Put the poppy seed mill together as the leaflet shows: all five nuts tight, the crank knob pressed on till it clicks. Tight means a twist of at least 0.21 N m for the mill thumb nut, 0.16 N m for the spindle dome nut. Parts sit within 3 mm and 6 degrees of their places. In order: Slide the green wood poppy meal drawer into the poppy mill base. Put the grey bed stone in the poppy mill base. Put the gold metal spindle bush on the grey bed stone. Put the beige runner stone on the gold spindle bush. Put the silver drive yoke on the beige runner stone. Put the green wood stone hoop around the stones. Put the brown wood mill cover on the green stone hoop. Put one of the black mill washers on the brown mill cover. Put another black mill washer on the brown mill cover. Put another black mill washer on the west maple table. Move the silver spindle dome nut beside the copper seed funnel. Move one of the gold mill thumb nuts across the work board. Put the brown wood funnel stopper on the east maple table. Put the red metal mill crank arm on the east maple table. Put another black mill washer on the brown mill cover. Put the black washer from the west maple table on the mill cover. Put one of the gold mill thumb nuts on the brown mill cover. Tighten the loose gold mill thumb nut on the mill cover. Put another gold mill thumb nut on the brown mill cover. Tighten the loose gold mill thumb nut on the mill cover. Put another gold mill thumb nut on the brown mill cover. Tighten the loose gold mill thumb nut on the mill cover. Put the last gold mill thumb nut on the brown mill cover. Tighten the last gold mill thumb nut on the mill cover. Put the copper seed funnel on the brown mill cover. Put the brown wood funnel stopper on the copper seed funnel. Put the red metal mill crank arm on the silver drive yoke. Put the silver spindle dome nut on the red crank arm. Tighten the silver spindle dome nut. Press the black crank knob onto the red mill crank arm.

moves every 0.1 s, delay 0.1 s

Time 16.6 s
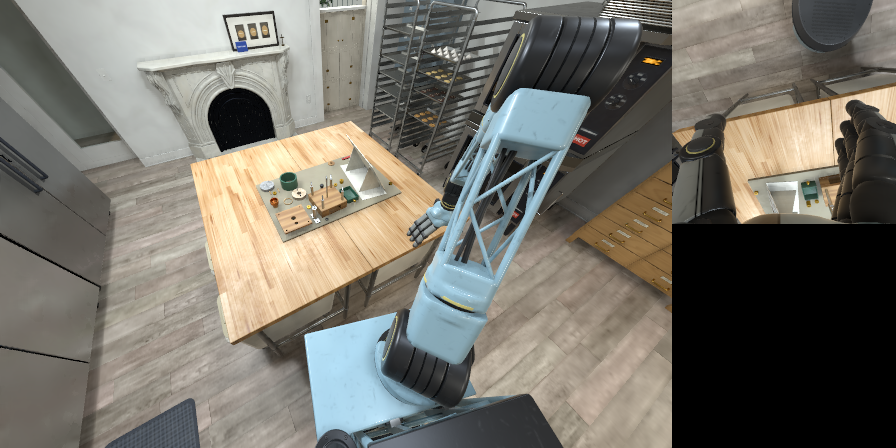C550 R603694395500600500403500478152t500408676i530590678m500590678r470590678e574527340

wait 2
R500499500
Re498502497
Re497503495
Re497505493
Re497505493
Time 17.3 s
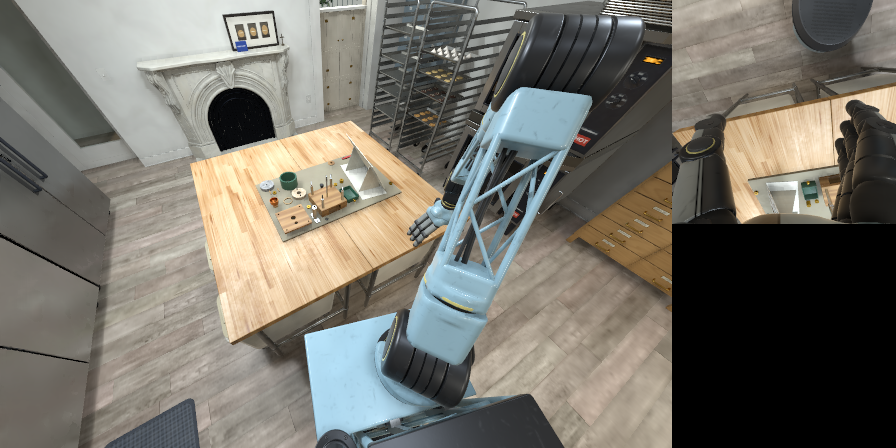C550 R603692395500600500403500478152t500408676i530590678m500590678r470590678e573526339

Re496506492
R500499500e495506491
R500499500e495508490
Re495509488
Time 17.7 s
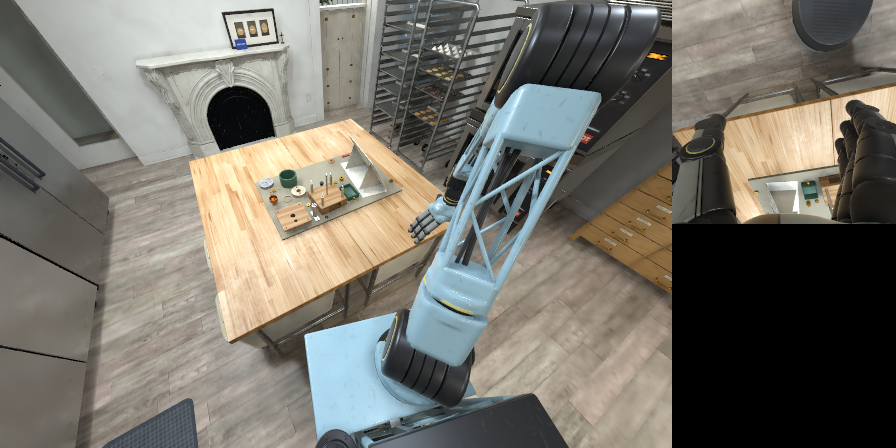C550 R603687395500600500403500477152t500408676i530590678m500590678r470590678e572524336

Re494510487
Re493511487
Re493512487
R500499500e493513487
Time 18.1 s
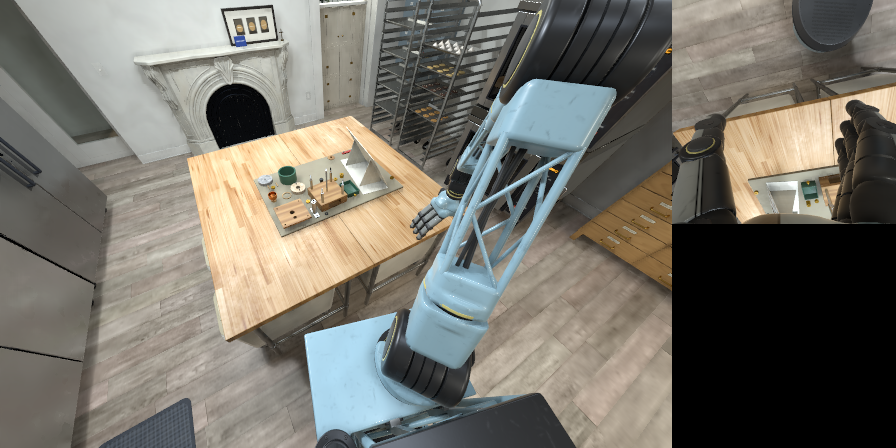C550 R603679395500600500403500477152t500408676i530590678m500590678r470590678e569520331

Re494513487
Re494513487
Re494514487
Re494515487
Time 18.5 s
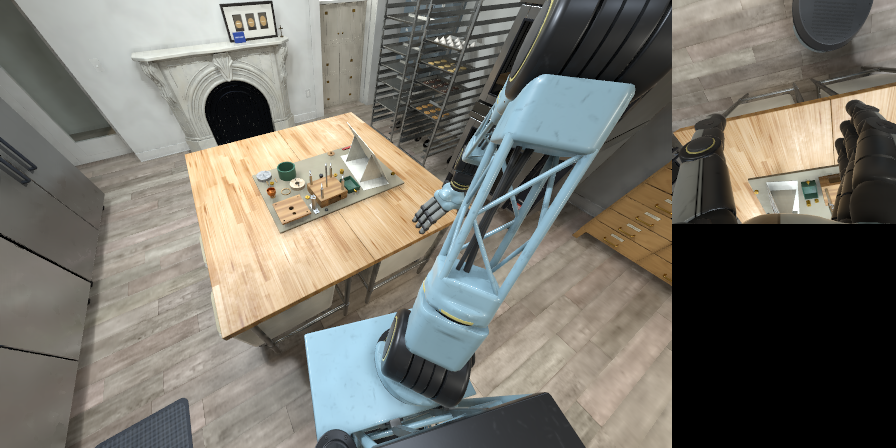C550 R603670395500600500403500478152t500408676i530590678m500590678r470590678e567516325

Re494515487
Re494515488
Re494515488
Re494516488
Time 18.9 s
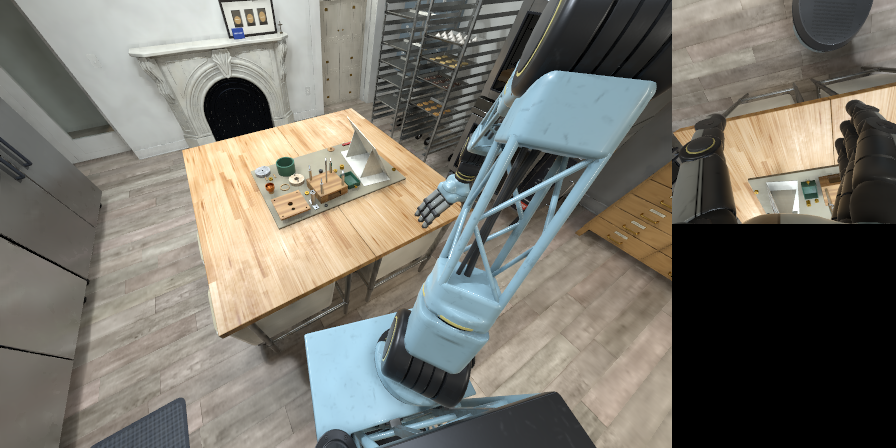C550 R603660395500600500403500478152t500408676i530590678m500590678r470590678e564513320

Re495516488
Re495516489
Re495516489
Re495517490
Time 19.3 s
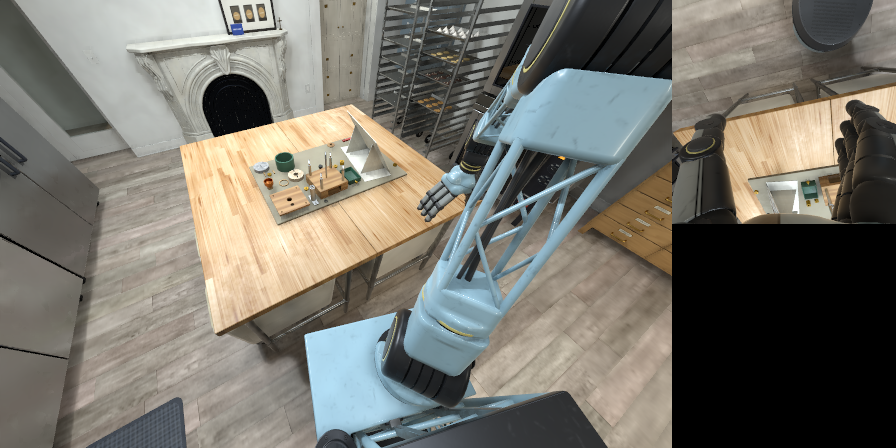C550 R603651395500600500403500478152t500408676i530590678m500590678r470590678e562511314

Re496515491
Re497512493
Re498509495
R500501500e498508496
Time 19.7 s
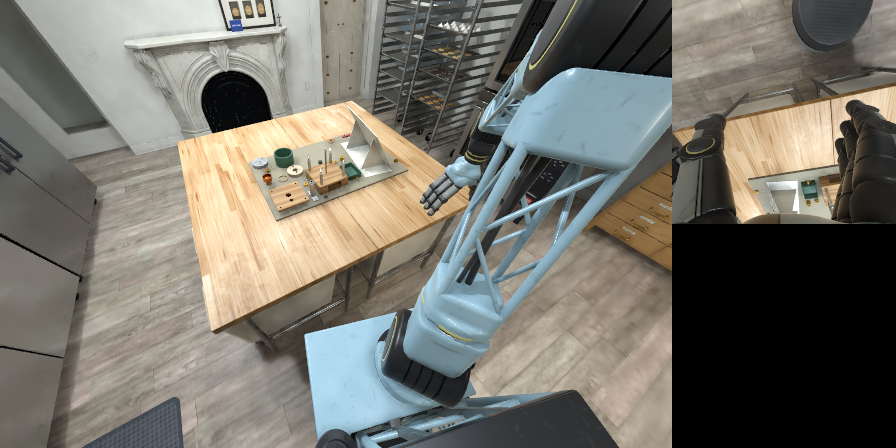C550 R603643395500600500403500478152t500408676i530590678m500590678r470590678e560509310

Re498507497
hold
hold
Re500502499
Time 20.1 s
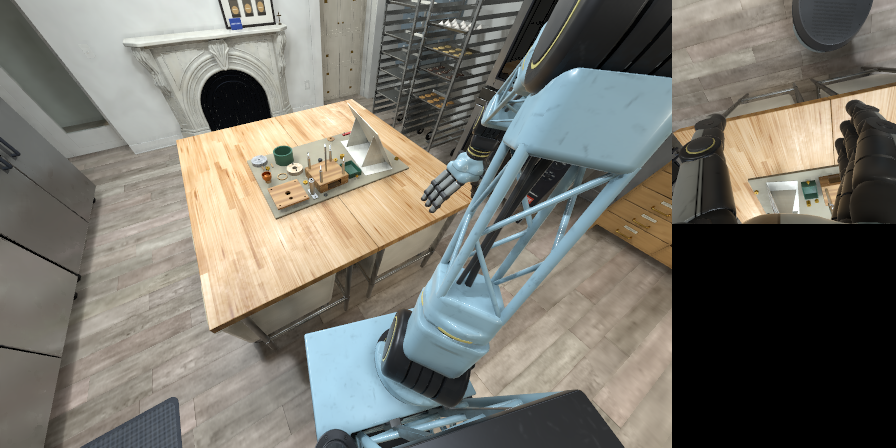C550 R603640395500600500403500478152t500408676i530590678m500590678r470590678e559509309

hold
hold
hold
hold
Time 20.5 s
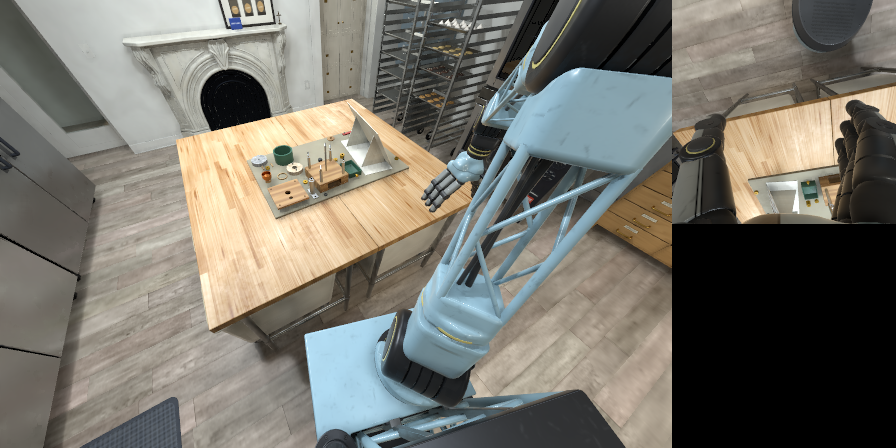C550 R603640395500600500403500478152t500408676i530590678m500590678r470590678e559508309

hold
B507500505
B519500515
B533501526
R497502504 B545501536
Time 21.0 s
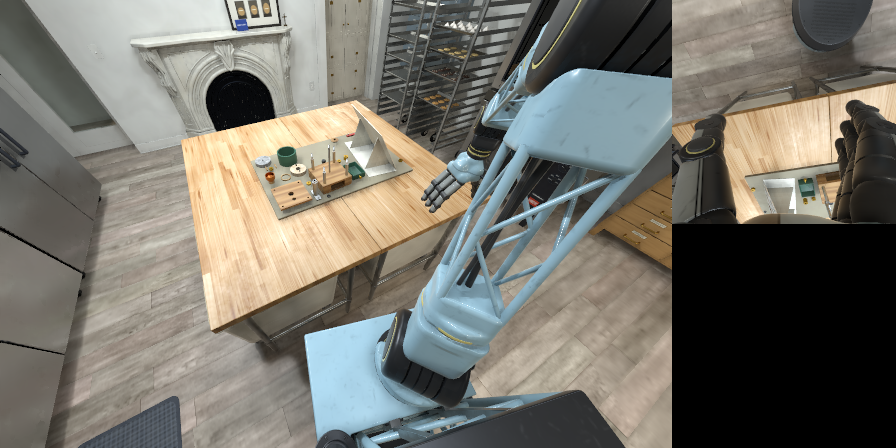C550 R603640395500600500403500478152t500408676i530590678m500590678r470590678e560508307

B554502542
B560503547
B562503548
B559502545
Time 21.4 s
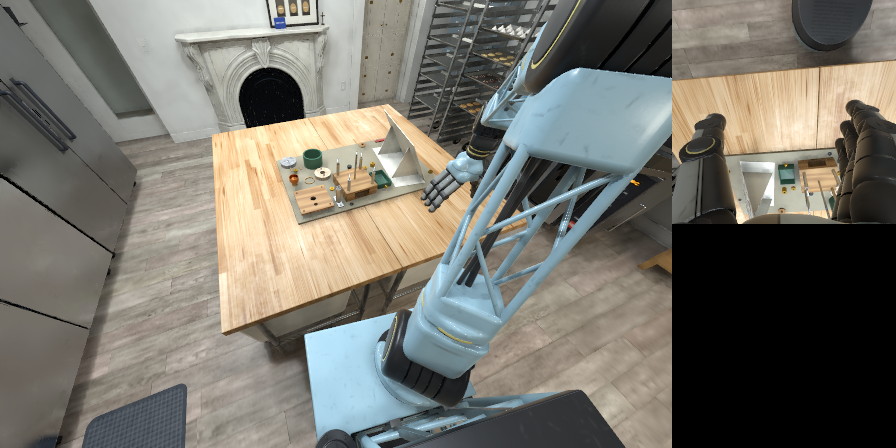C550 R603640395500600500403500478152t500408676i530590678m500590678r470590678e560509305

B552502540
B543502534
R500499498 B530501523
B515500510
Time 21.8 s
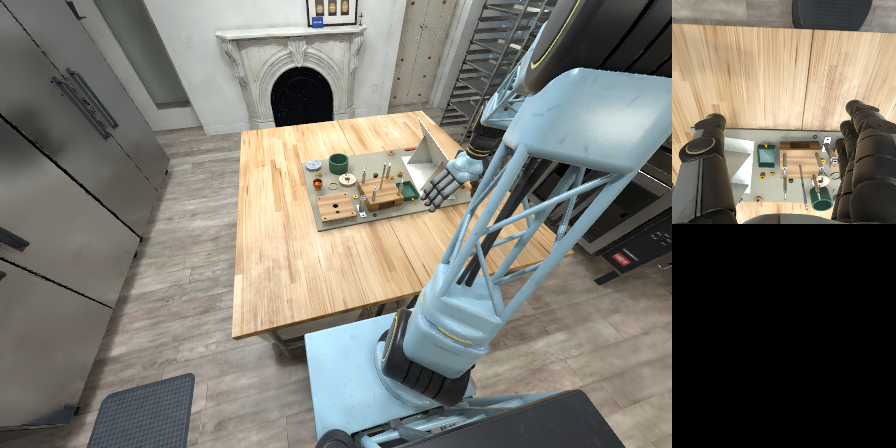C550 R603640395500600499403500478152t500408676i530590678m500590678r470590678e560509307

R503499497
R502499497
hold
hold
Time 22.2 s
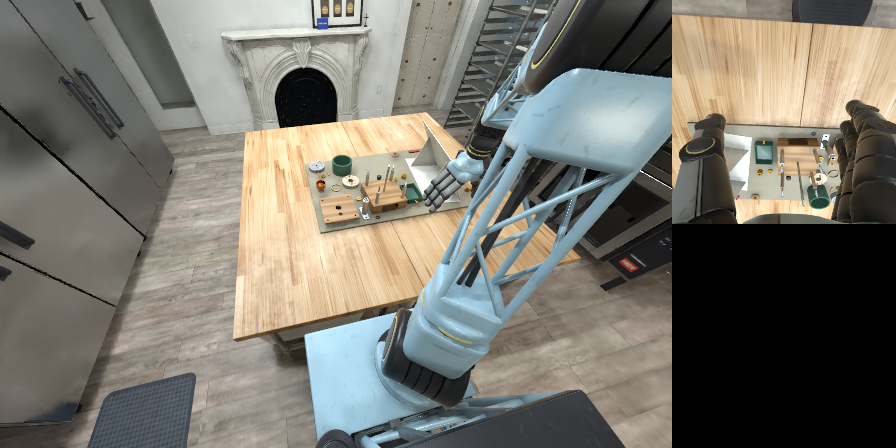C550 R603640395500600500403500478152t500408676i530590678m500590678r470590678e559509309

hold
hold
hold
hold
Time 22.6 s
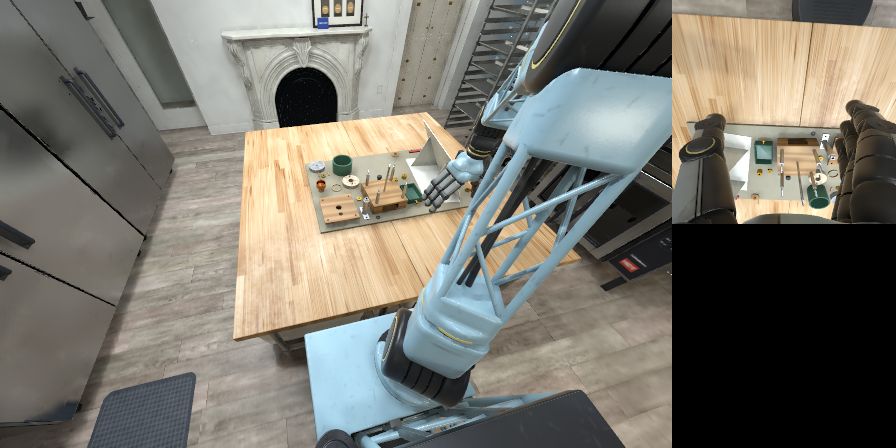C550 R603640395500600500403500478152t500408676i530590678m500590678r470590678e559508309

Ri500504499r500504499
Ri500514494r500514494
Ri500522488r500522488
Ri500520488r500520488
Ri500516489r500516489
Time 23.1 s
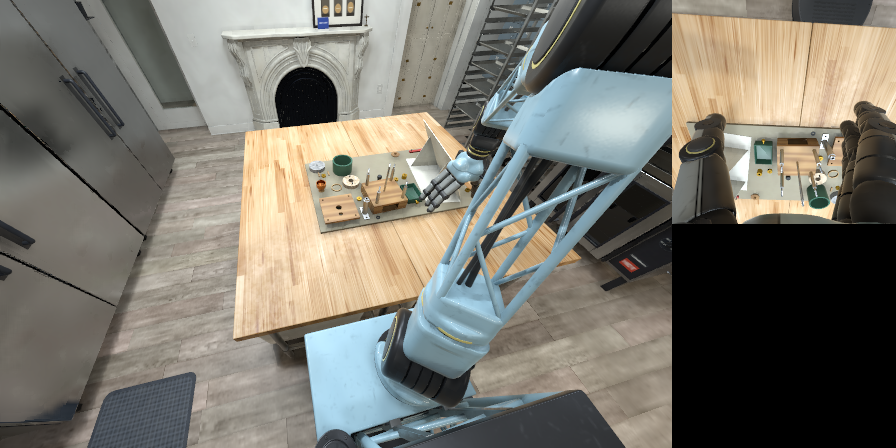C550 R603640395500600500403500478152t500408676i530603673m500590678r470603673e559508309

Ri500514489r500514489
hold
hold
R500507507500497500500t500501500
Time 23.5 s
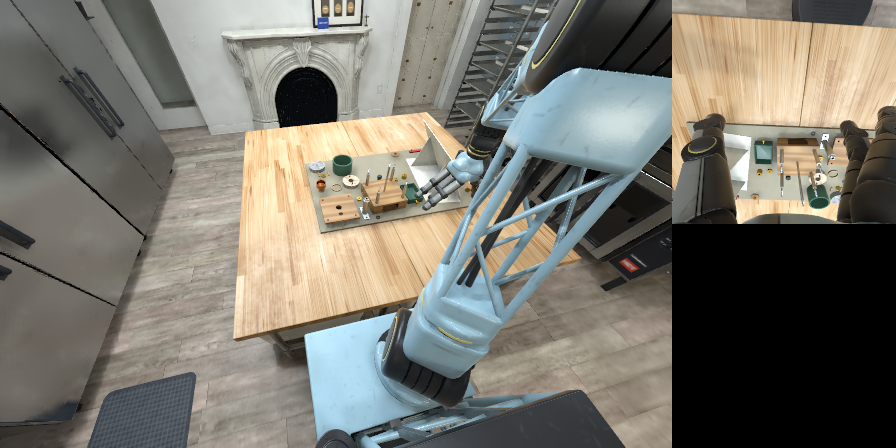C550 R603640395500600500403500478152t500407676i530622659m500590678r470622659e559508309

R499515515501493501500t500504500m500496500
R499525526501489501500t500507500i500501499m500493500r500501499
R500531532502486501500t500510500m500490500
R499535537503484502500t500510500m500490500
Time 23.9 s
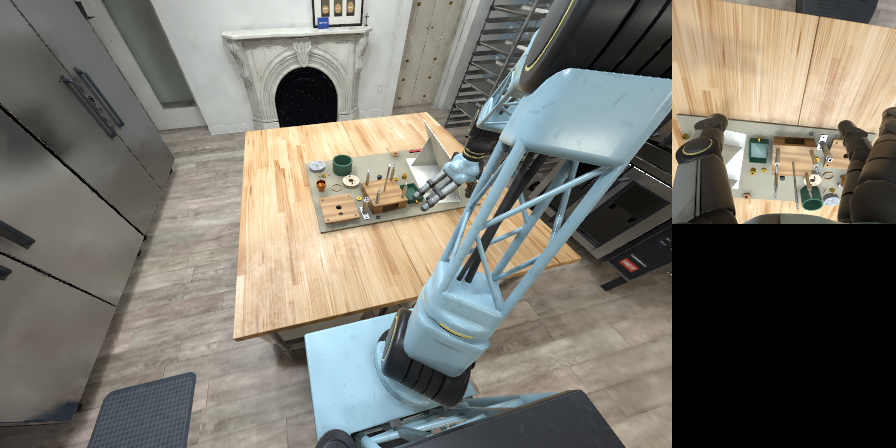C550 R603646401499600500405499469151t500411676i530624657m500586679r470624657e562511315

R499537538503484502500t500509499m500490499
R498537538502484502500t500508499m500490499
R498537539503483502500t500506500m500490500
R498537539503483502500t500506500m500490500
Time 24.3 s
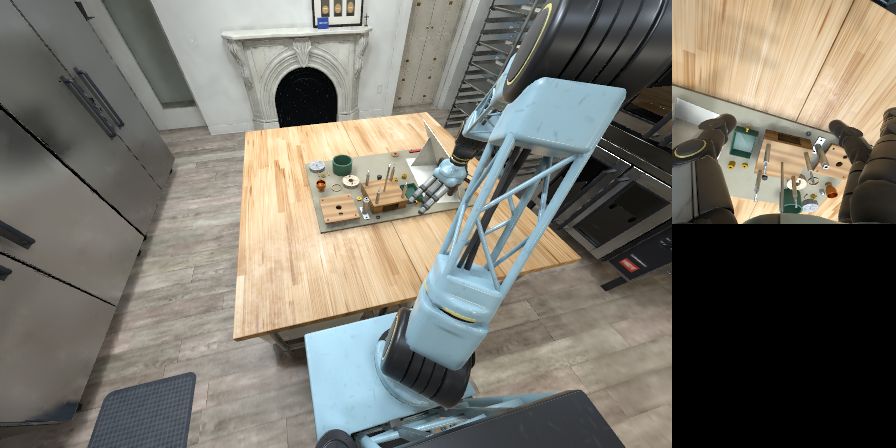C550 R602661417496600502415498447126t500423676i530625657m500572678r470625657e571521332

R499537538503484502500t500507500m500494500
R499537538502484503500t500508500m500495500
R498537538502483503500m500499500e532538530
R499537539502483502500t500504501i500497502m500486501r500497502e540542525
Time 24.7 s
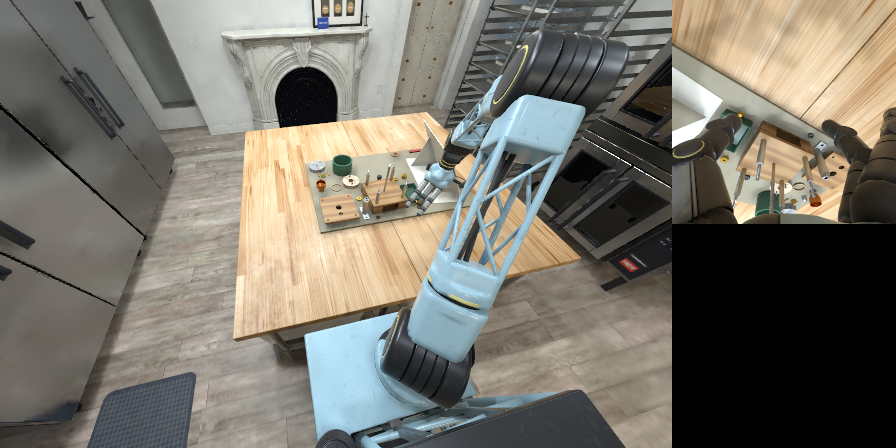C550 R601676433492600502431496428109t500431676i530625657m500563678r470625657e580534347

R500537538503484502500t500498500i500500501m500499500r500500501e537544524
R499535537502485503500t500500499r500501499e533546523
R498533534502485503500t500502499i500502499m500504499e527546522
R500526526502489502500t500504500m500503500e521538516
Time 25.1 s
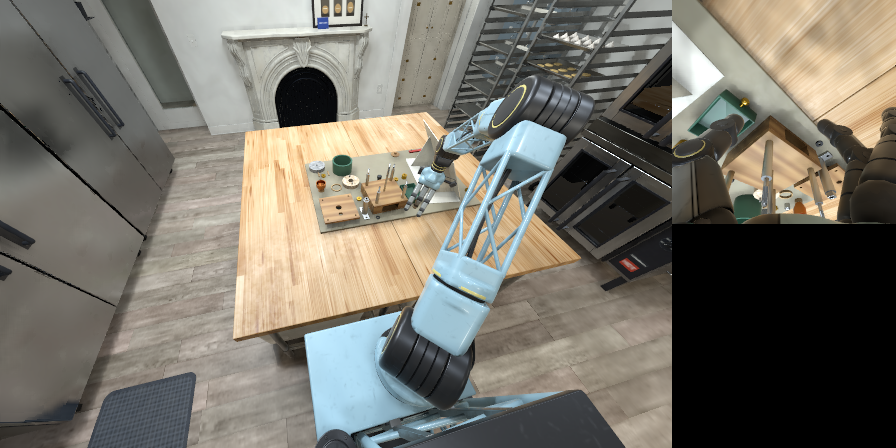C550 R601692449487599501451494413104t500432676i530624657m500559678r470624657e595553358

R500517518502493501500t500503500e517527509
R499507509501496500500e511514503
Re504504500
Rt500501500
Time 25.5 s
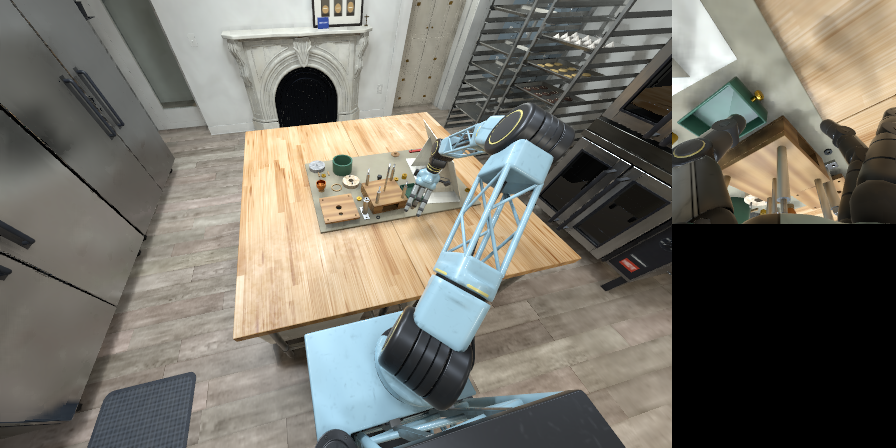C550 R601700457485599500462494408103t500435676i530625657m500562678r470624657e602566363

hold
hold
hold
hold
R501508503e507509501
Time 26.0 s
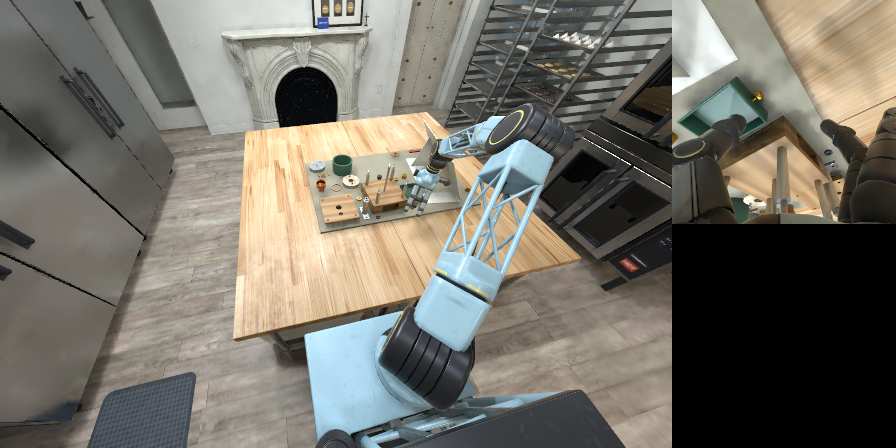C550 R600700457485599500462495408103t500436676i530625657m500562678r470624657e603566363

R501517505e513518503
R502521504e516521502
R502518502e515518500
R501515499
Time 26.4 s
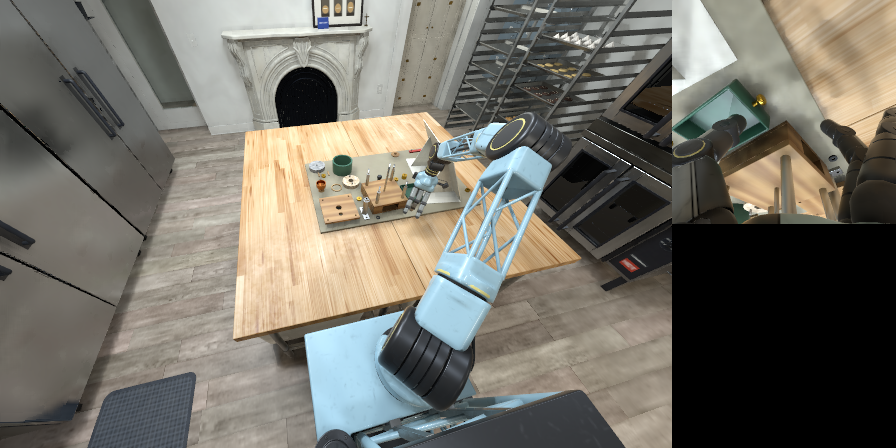C550 R601706459485599500462494407103t500436676i530625657m500562678r470625657e607572364

R500513498
R501508496
R502504492
R504501487
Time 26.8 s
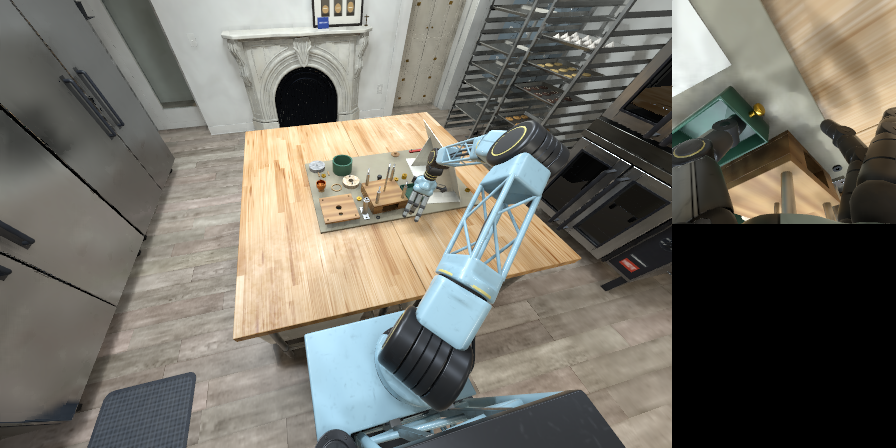C550 R601711458485599500463494407103t500436676i530625657m500562678r470625657e609576364

R505500483
R507499480e514493485
R508499478e519495481
R509500477
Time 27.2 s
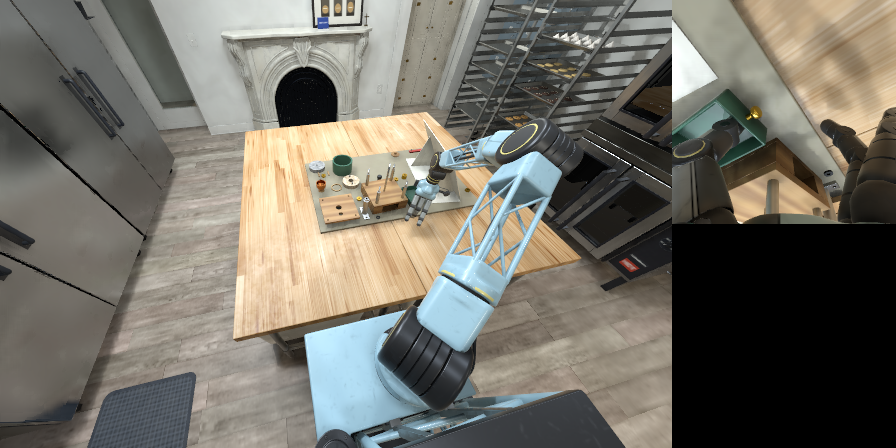C550 R603711452485599500462495407103t500436676i530625657m500562678r470625657e613573360

R507500477
R507499477
R508500477
R509500477e514495483
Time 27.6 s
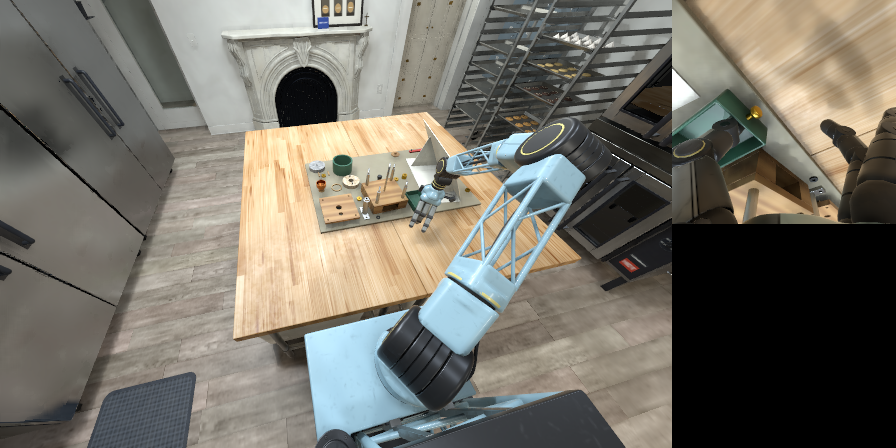C550 R607711442485599501462495407103t500436676i530625657m500562678r470625657e618569353

R507500478e518498480
R506499481
R504500485
R501500492
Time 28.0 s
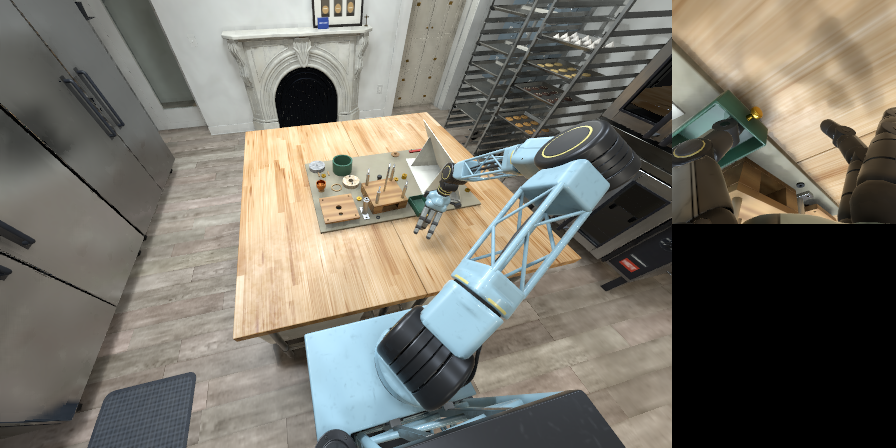C550 R610711433485599501462495407103t500436676i530625657m500562678r470625657e623567346

R501500497
hold
hold
R499492502
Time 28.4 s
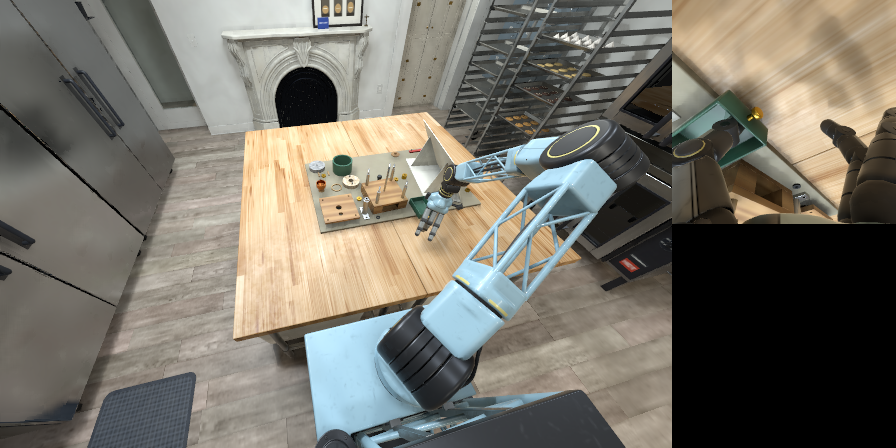C550 R610711431485599500462495407103t500436676i530625657m500562678r470625657e624566345

R499484505
R500478508500505499500
R501478511500511498500
R502484518499518497500
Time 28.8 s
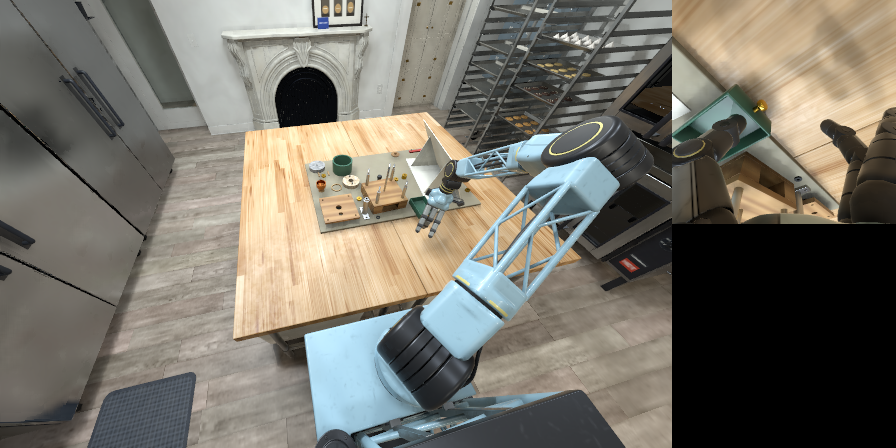C550 R610706433486599501460495408103t500436676i530625657m500562678r470625657e622563344

R502493523499524496500
R503497526498527495500
R503497526498528495500
R503497526498527495500
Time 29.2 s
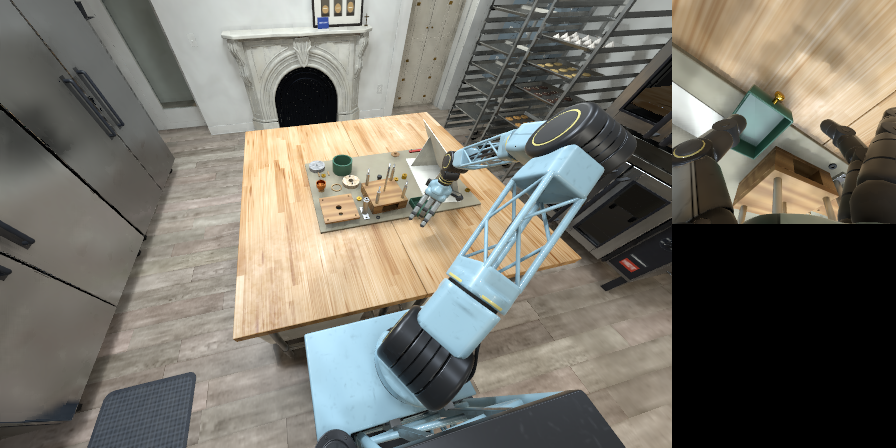C550 R612702441492600503432496426103t500436676i530625657m500562678r470625657e613560350

R503498524497526495500
R503498520497521496500
R502498514498514497500
R502499506500507498500
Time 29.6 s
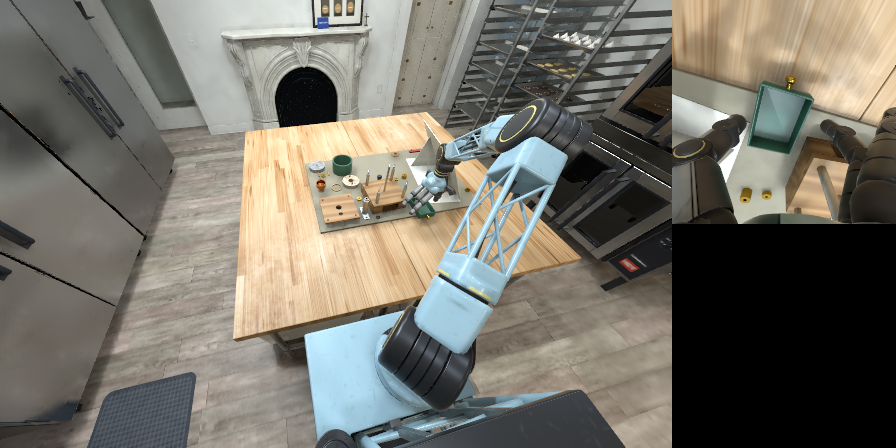C550 R613700451498600500410499456103t500436676i530625657m500562678r470625657e604562359

hold
R500500500
hold
hold
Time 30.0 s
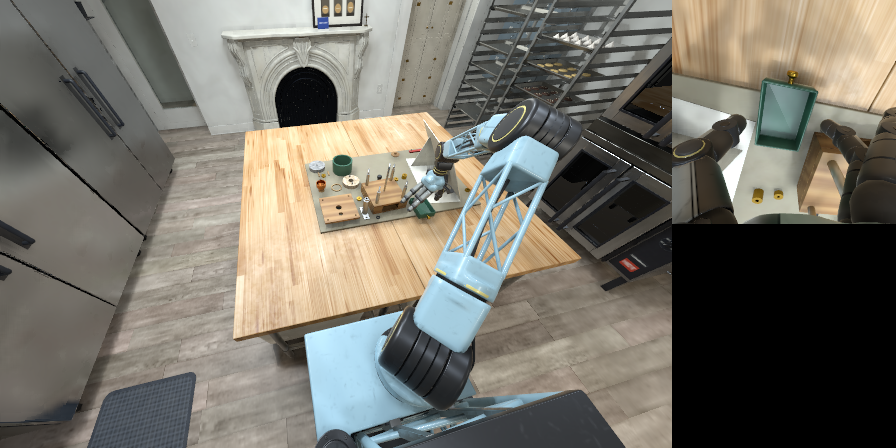C550 R614700453500600500407500462103t500436676i530625657m500562678r470625657e602562361

hold
hold
R499508500499502500500
R499517501499504500500
R499523501500504500500
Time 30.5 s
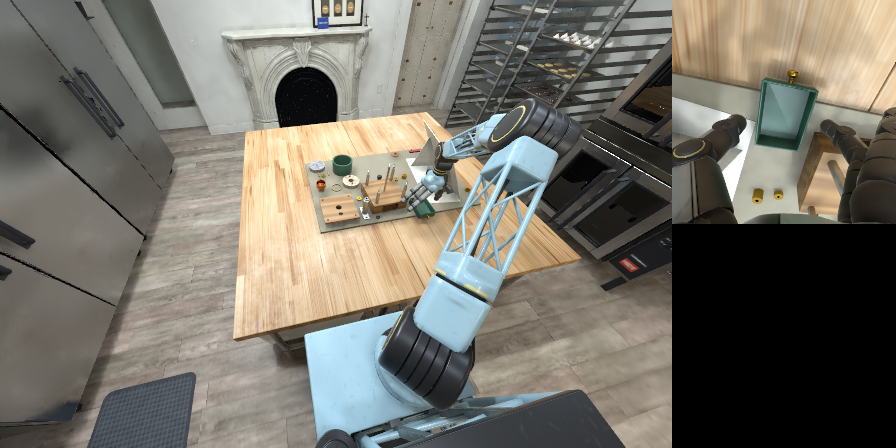C550 R614701454500600500407500463103t500436676i530625657m500562678r470625657e602563362

R499522501
R499516500
R500511500
R500505500
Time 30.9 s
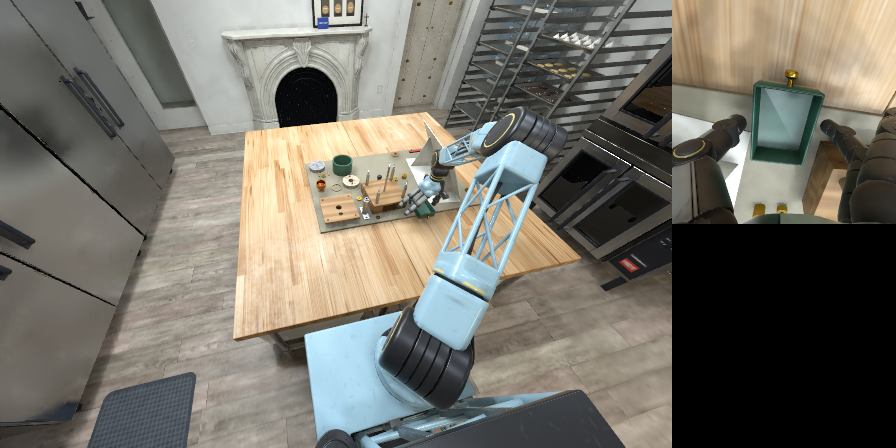C550 R613710454500600500406500467103t500436676i530625657m500562678r470625657e602568365

R500501499
hold
hold
Rt500501500m500499500
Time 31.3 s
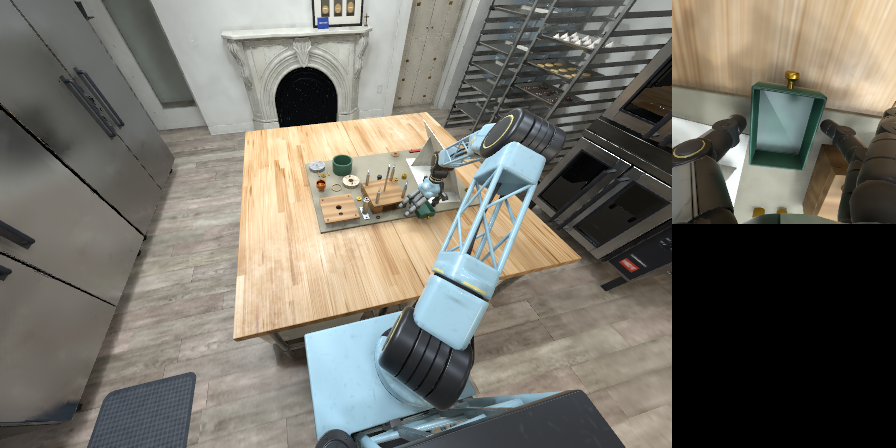C550 R613711454500600500406500466103t500436676i530625657m500562678r470625657e602569365

Rt500505500m500495500
Rt500508500m500492500
Rt500511500m500490500
Rt500509500m500490500
Rt500507500m500495500
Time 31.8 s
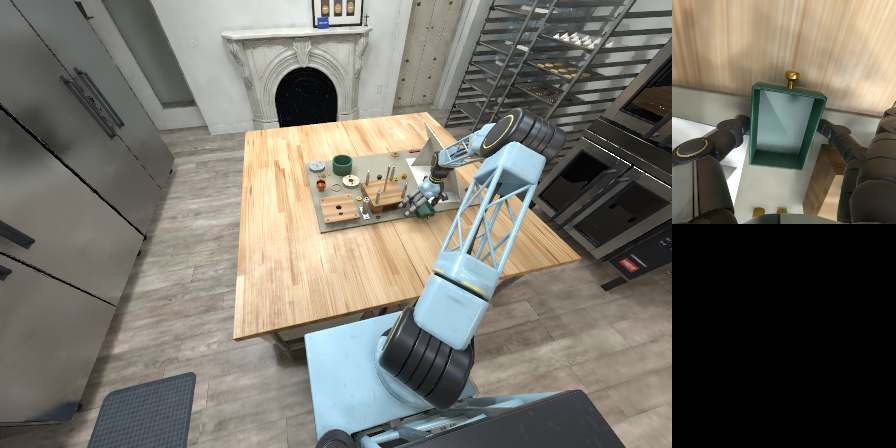C550 R613711454500600500406500466086t500444676i530625657m500553678r470625657e602569365

Rt500499500m500492499r500499501
Rt500511499i500496503m500474496r500496504
Rt500523497i500493506m500457490r500493506
Rt500529496i500493506m500455488r500493506
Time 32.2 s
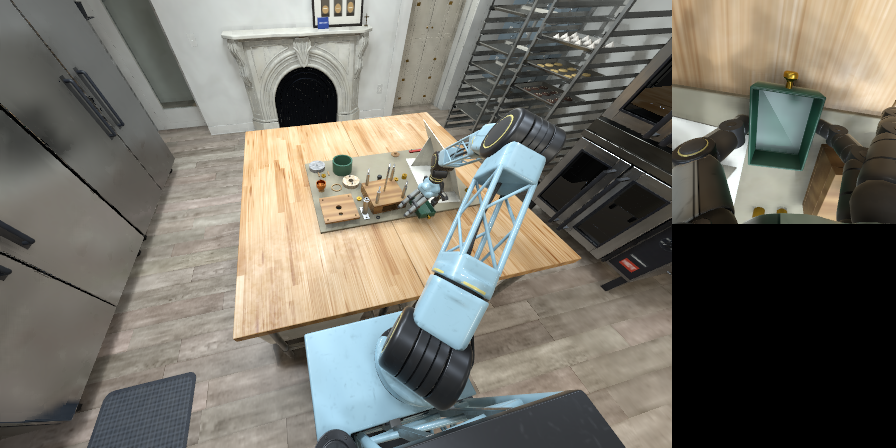C550 R613711454500600500406500466082t500444676i530622659m500549678r470623659e602569365

Rt500533494i500492506m500454487r500492506
Rt500531495i500492506m500456488r500492506
Rt500528496i500492506m500458489r500492506
Rt500526496i500492505m500460490r500492505
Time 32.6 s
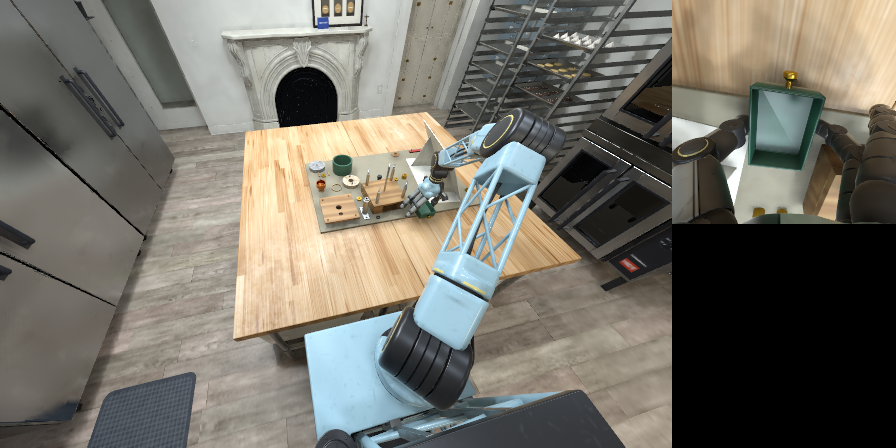C550 R613711454500600500406500466081t500445676i530613667m500549678r470613666e602569365

Rt500525497i500493505m500462491r500492505
R500499500t500524497m500463492r500492505
R500493500i500496502m500464492r500492505
R500485500i500501499r500494503
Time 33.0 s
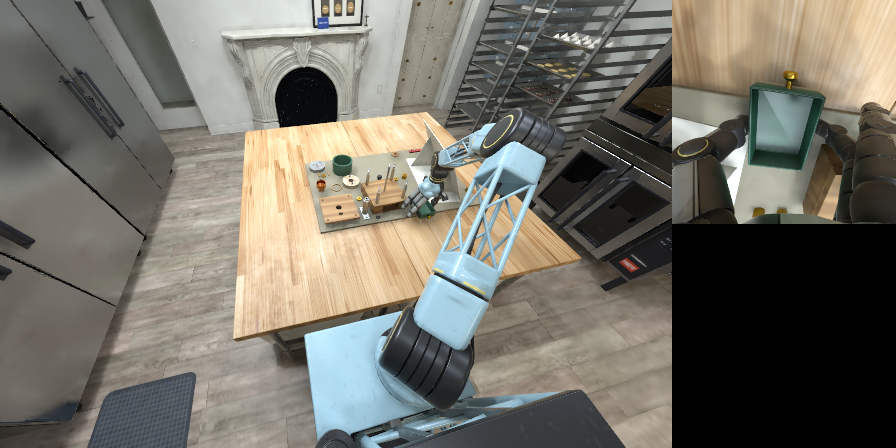C550 R613711454500600500406500466081t500445676i530606672m500549678r470603673e602569365

R500474500
R500465500t500523497i500498501
R500454500r500497501
R500445500
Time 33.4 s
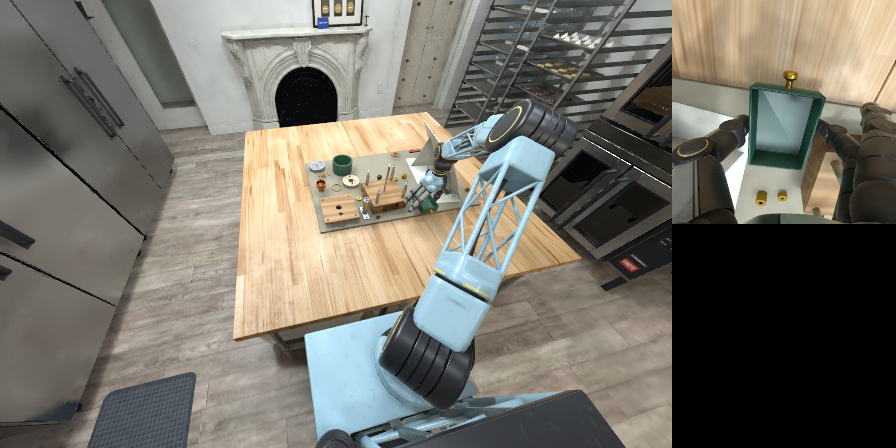C550 R613699454500600500406500466081t500445676i530605672m500549678r470598675e601563362

R499441500i500497501r500497501
R497442499
R488448493i500497501m500465492
R476456485i500496502
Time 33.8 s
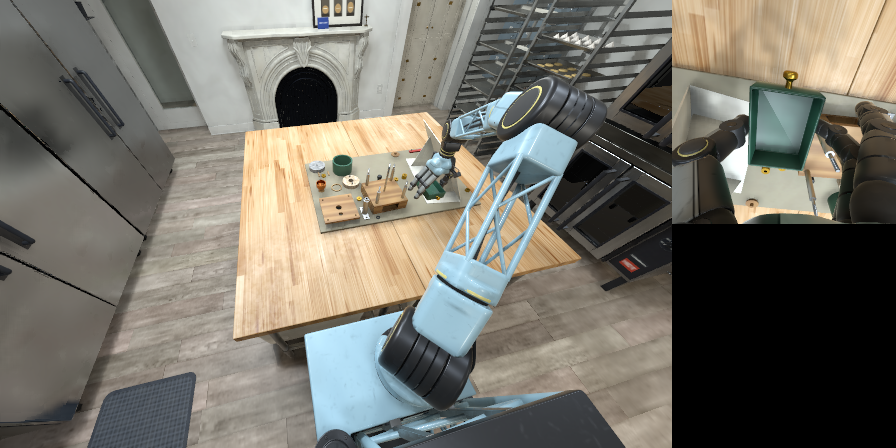C550 R612675453500600501406501467081t500445676i530600674m500549678r470595676e598551355

R464472476499499500500
R456486471i500496502
R452495469499498501500
R451497469t500529496m500457489
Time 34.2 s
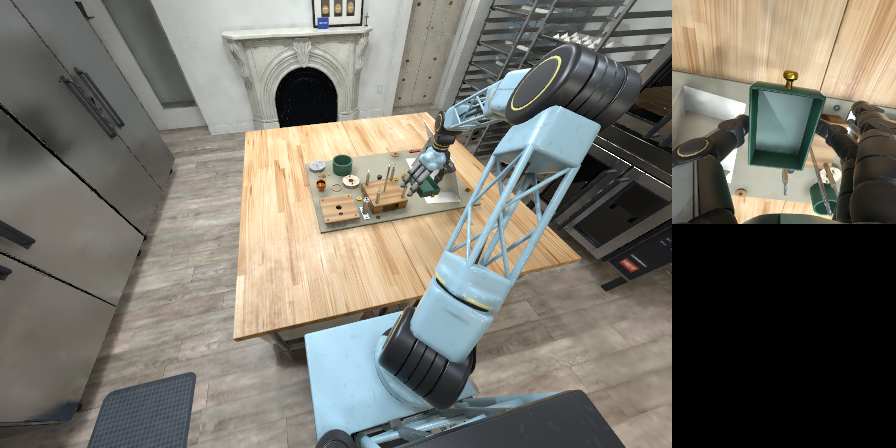C550 R597665443501600500406501466081t500445676i530596676m500549678r470595676e590537345

R453504469t500532495m500453487
R458514472499499500500t500533494m500452486
R472532481
R486548491
